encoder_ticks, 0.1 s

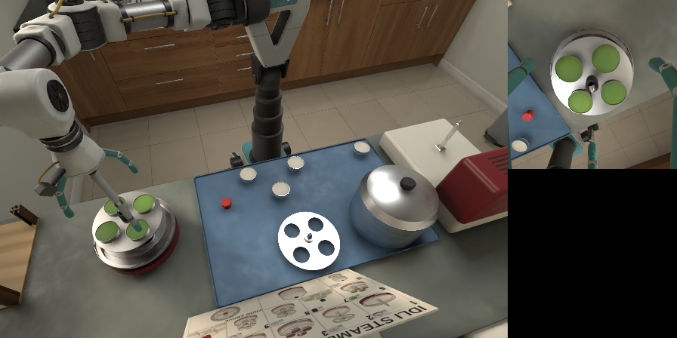R joints 127 75 -118 66 -85 97 -38, 501 -611 197, 0 0 -100, -89 -45 0, 175, tips 0 -95 199, 83 48 200, -83 48 200. Torso joints 339. Base. Camera 922 -424 734, -58 21 -79, 36 93 -1
3488,2906,702,2798,1080,3155,1616,175,0,-95,199,83,48,200,-83,48,200,339,0,0,2048

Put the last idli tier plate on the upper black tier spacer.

3488,2904,703,2797,1081,3156,1617,175,0,-93,200,81,47,200,-81,47,199,339,0,0,2048
